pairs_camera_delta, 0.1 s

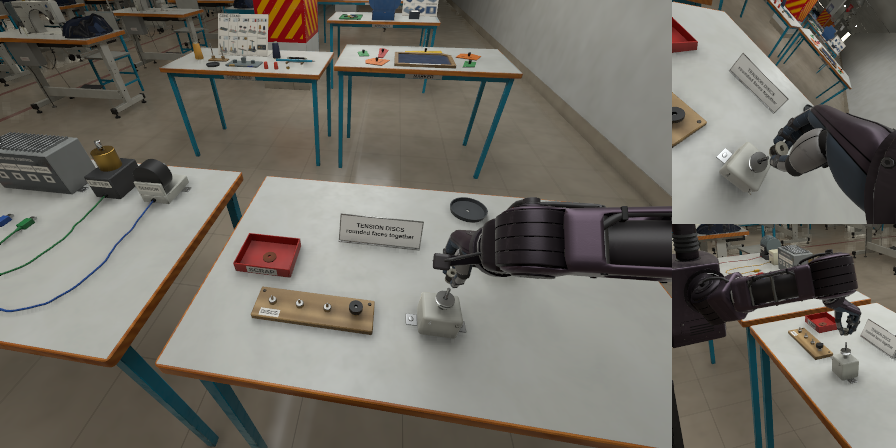R 191 83 489, 0 74 67, 9 -67 74, 12, tips 12 27 105, 20 52 106, 5 51 105, -9 36 48, -18 35 43. Base. Camera 540, 0 -74 -67

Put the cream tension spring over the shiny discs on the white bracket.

position x=+4 y=+13 z=+10 rotation rx=-0.1 ry=+0.2 rz=-0.1 grip=-12 thumb thumb_x=+1 thumb_y=+11 thumb_z=-3 index index_x=-1 index_y=-6 index_z=-2 middle middle_x=+0 middle_y=-4 middle_z=-2 ring ring_x=+0 ring_y=+0 ring_z=+0 little little_x=+0 little_y=+0 little_z=+0 | base forward=+0 left=+0 turn_left=+0.0
